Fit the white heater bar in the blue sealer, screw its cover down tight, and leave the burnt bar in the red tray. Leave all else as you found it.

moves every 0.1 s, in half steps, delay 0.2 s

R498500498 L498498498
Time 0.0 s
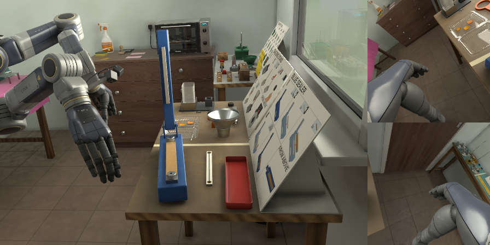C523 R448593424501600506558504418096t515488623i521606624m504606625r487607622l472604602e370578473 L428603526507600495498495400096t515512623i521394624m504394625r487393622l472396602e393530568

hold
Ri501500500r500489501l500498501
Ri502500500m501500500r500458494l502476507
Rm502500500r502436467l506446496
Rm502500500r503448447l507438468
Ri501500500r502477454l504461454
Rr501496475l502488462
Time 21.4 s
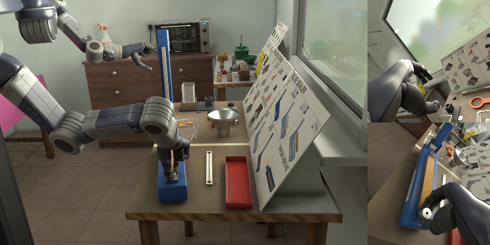C523 R483619455500600500529500596020t515527625i524561626m506563625r490543556l478541551e415590462 L465572595567571522433571478048t515485624i524422625m506421625r490460566l479461559e362512621

R498500496502610500500t501498500e404524507
R498500496500606500500i500503500r500499501l500500501
R498500498500604500500t499500500i500503500r500498504l500500503e441504513
R500500498500606500500t499501500l500499503
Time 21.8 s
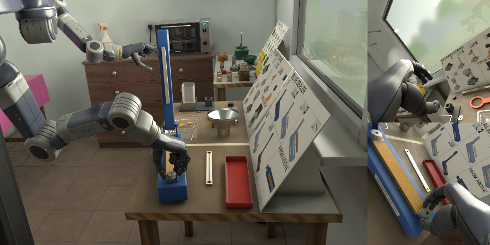C523 R483620455499600500586501551026t516525625i524565626m506567625r490543556l478541551e395597467 L465572596567571522433571478048t515485624i524422625m506421625r490460566l479461559e362512621

R500500498498608500500m501501500r500498506l501498506
R500500498498608500500r500499504l501499503
R498500500498608500500t500505500i500496500m501497500r500499506l501499505
R498500500498608502500t500506500i500494500m500495500
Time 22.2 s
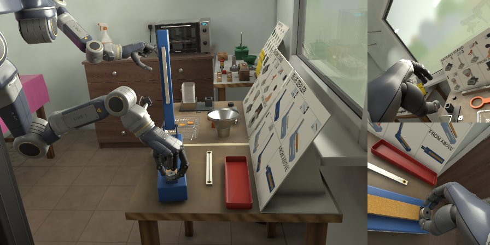C523 R483620455500600501593500463028t515525625i524568626m506568625r490541560l478540555e386595474 L465572596567571522433571478048t515485624i524422625m506421625r490460566l479461559e362512621

R498498498498604502500t500506500
R498496498498568500500t500505500i500499500m499500500
R498496498498526500500t500503499i499497499m500498499
Rt501507498i499495499m500495498r500500499l500500499
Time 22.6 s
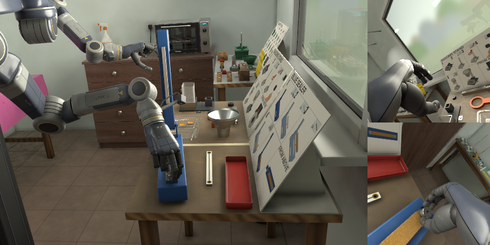C523 R483620455500600501537500407021t515529625i524564626m507566626r490540566l479539559e396584490 L465572596567571522433571478048t515485624i524422625m506421625r490460566l479461559e362512621

Rt502512496i499493498m500493498r500500497l500500497
R498500498500494502500t501510497i499494498m500495498l501500497
R498500498502458502500r500500497e471518489
R496500496502416500500r500500497l501501498
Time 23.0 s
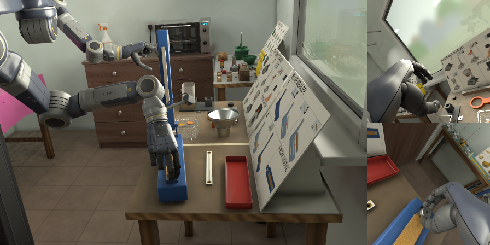C523 R483619455501600500526500403019t515530625i524563626m506565625r490540565l479539558e398582491 L465572596567571522433571478048t515485624i524422625m506421625r490460566l479461559e362512621

R496500496500396500500l500500498
R498498496500392500500t501511497i499494499m500495499r500500497l500500498
R500498496502392500500t500512496i499493498r500500497l500500498
R500500498502392500500t500513496i499492498l500501498
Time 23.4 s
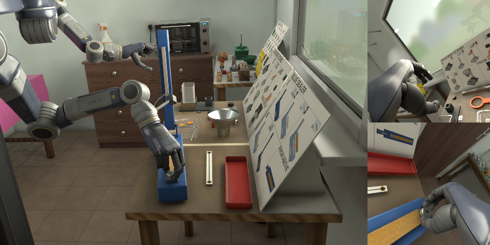C523 R483620455500600500572500430018t516531624i524563625m506565625r490540561l479540555e389590483 L465572596567571522433571478048t515485624i524422625m506421625r490460566l479461559e362512621

R498500498502394498500m500495498r500501498l500501498
R498500498502396498500i499494498r500501498l500501498e544504474
R498500500502394500500
R498500500502392500500
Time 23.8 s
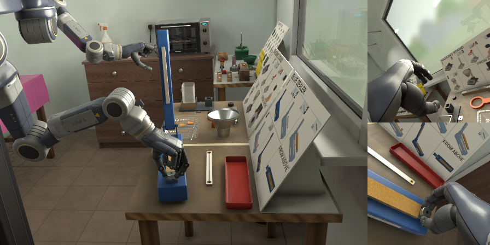C523 R483620455500600500600500505018t516530624i524563625m506564625r490540558l479540553e388597468 L465572595567571522433571478048t515485624i524422625m506421625r490460566l479461559e362512621

R498500500502392500500r499501499l500501499e600472491
R500498500502392500500
R500498500500398500500
R498498500500406500500m500496499r500502499
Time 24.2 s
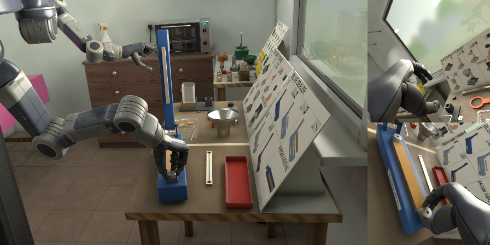C523 R483620455500600500564500577018t515530624i524562625m506564625r490541557l478541551e406593466 L465572595567571522433571478048t515485624i524422625m506421625r490460566l479461559e362512621

R498498500500448500500t500508498i499497499m500498499r500501500
R498500500500528500500t500501500i500499500m500499500r500499500
R498500502500588500500t499499500i500501500m500501500
R498500500500608500500t500498500i500503500m500503500r500499500
